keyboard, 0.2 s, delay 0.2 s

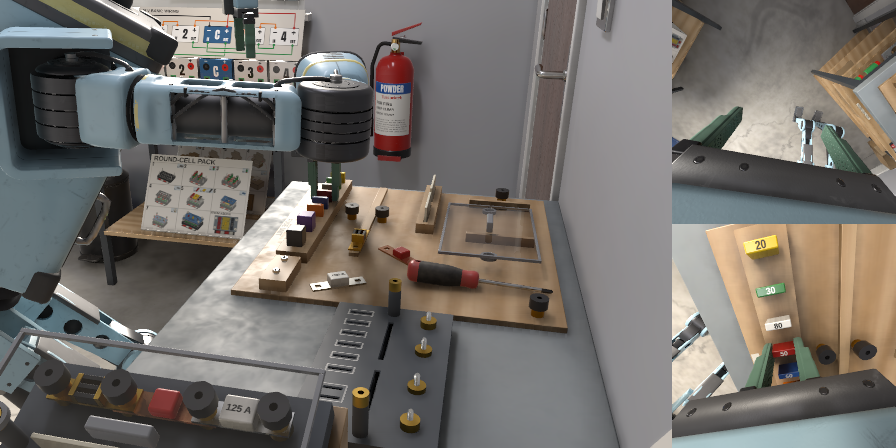R -20 411 1119, 1 100 0, 98 -1 -18, 28. L -209 209 1530, 0 100 0, 32 0 -95, 110. Base. Camera 1255, 0 39 92, 100 0 0

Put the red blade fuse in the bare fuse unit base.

R> r16 x28
